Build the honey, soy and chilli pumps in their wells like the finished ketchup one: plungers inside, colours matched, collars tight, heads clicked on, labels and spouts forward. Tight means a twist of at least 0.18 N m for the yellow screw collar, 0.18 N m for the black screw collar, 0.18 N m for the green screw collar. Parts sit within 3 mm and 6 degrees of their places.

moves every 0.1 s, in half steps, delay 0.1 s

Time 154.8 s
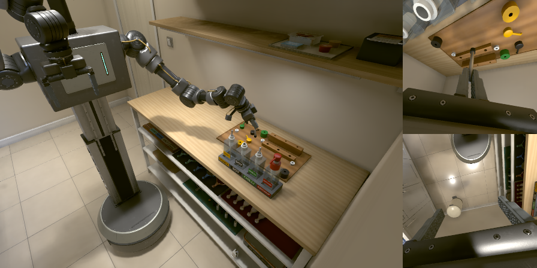C538 R395579403500600500576500565110e334483389 L562649457555584505497496600007e481631507

L450458426493502517500
L453456432495502516500
L458460449497502512500
L465464461499502508500
L474484472500500506500
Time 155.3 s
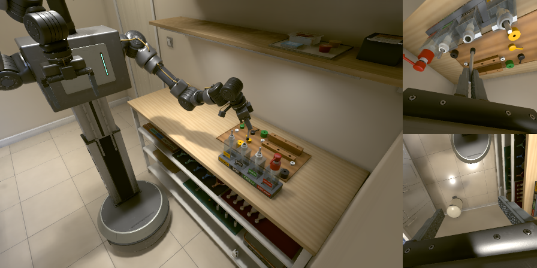C538 R395579402500600500576500565110e334483389 L551639441544590500499500600007e481627493

L484502479
L493512487
L498508496
hold
hold
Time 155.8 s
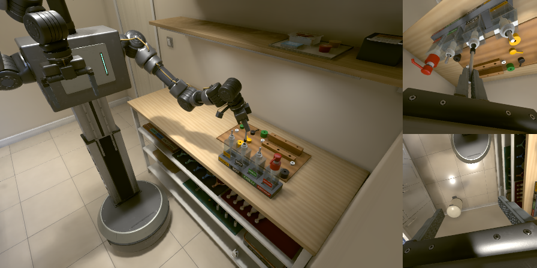C538 R395579402500600500576500565110e334483389 L548639438542591500499500600007e481626490

hold
hold
hold
L500504500
L500508500
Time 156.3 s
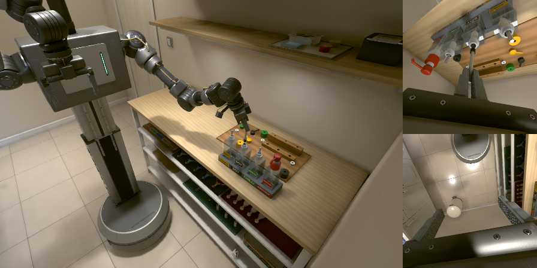C538 R395579402500600500576500565110e334483389 L548639438543591500499500600007e480627490

L498512500
L498512500
L498512500
L500510500
L500512498
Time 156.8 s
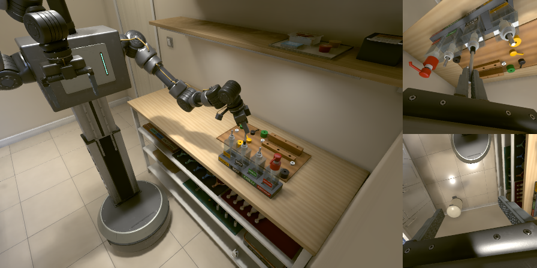C538 R395579402500600500576500565110e334483389 L548642438543591500499500600007e480628490

L500510500
L500508500
hold
hold
hold
L498522500
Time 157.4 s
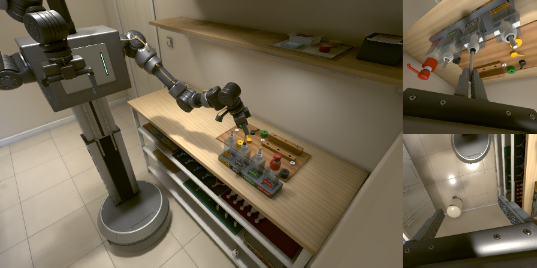C538 R395579402500600500576500565110e334483389 L548644438543591500499500600007e479628491

L498544500
L498562502
L500560502
L500550502
L500530500
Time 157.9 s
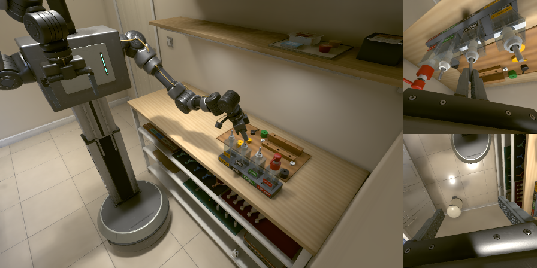C538 R395579402500600500576500565110e334483389 L548654438542591500499500600007e476632492

L498512500
L498504500
hold
hold
L500500500500500500514
hold
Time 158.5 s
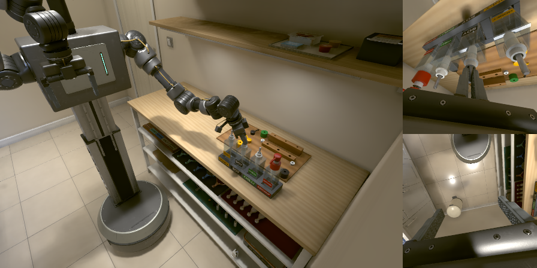C538 R395579402500600500576500565110e334483389 L548658438543590500499500600007e475633493

hold
hold
L498484500
L500456500
L504438502498496500536
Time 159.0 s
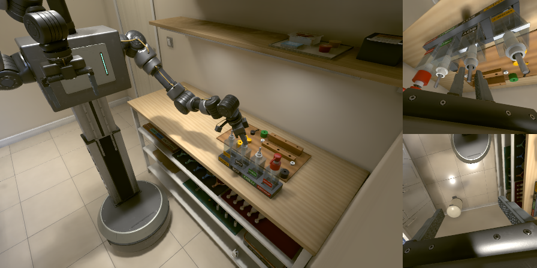C538 R395579402500600500576500565110e334483389 L547655438543590500499500600021e476632493

L509440509496486500500
L520466526492474503500
L530498548487464509500
L535532569483454515500
L530554583483448519500
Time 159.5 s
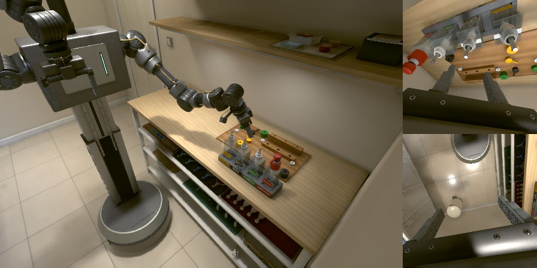C538 R395579402500600500576500565110e334483389 L553649446538593502476508597057e480629493

L519568588482446521500
L507572587484446521500
L497576586486446521500
L492576584488446523500
L488580581490448523500
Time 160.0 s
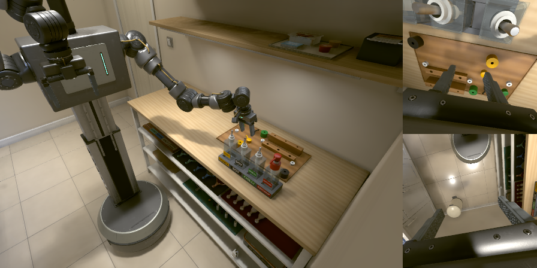C538 R395579402500600500576500565110e334483389 L555665465521598502437512577057e478632498

L488582577492450523500
L489578567494454522500
L490566551496458520500
L494544532499468514500
L497520514
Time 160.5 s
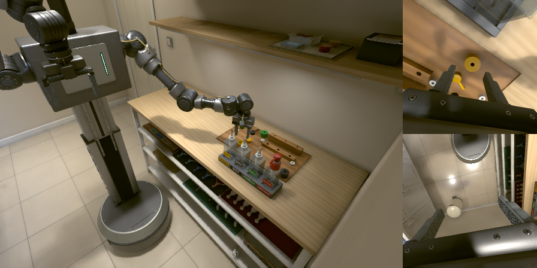C538 R395579403500600500576500565110e334483389 L552684481501600500411501546057e477633500

L498504504500496502500
hold
hold
L498522498
L498546496
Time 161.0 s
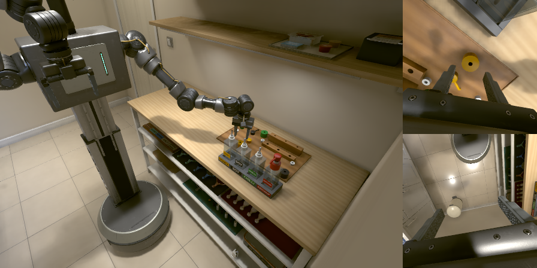C538 R395579403500600500576500565110e334483389 L552686482500600500409500542057e478632500

L496564496
L498564496
L498552498
L500534498498500498500
L500518500
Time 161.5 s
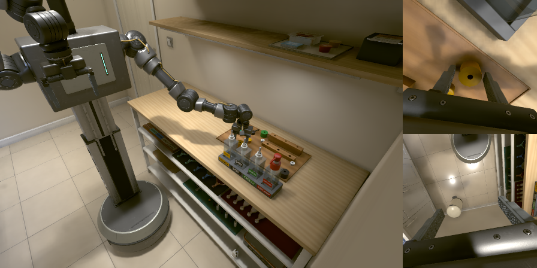C538 R395579402500600500576500565110e334483389 L551700481500600500410500543057e478632497

hold
hold
hold
L500498500500500500476
hold
hold
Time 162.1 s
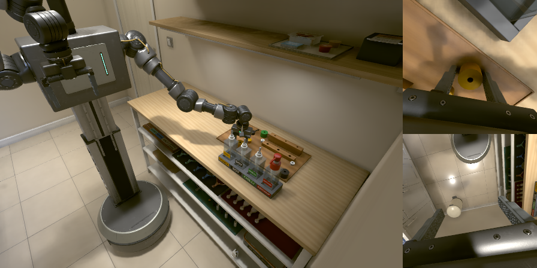C538 R395579402500600500576500565110e334483389 L551701481500600500410500543043e478632497

hold
L500500500
hold
L500486498
L500458496
L505430482498502502500
L511412461498506504500
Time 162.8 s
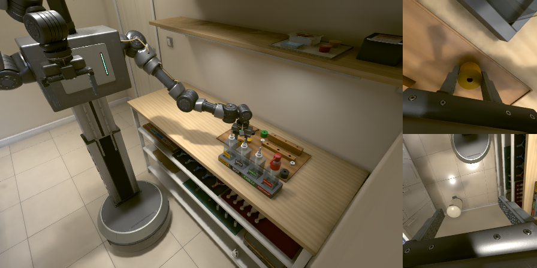C538 R395579402500600500576500565110e334483389 L552697481500600500410500543042e477632497

L521408437498510504500
L526412418498512504500
L529424412498512504500
L527434414500514504500
L521450435500510502500
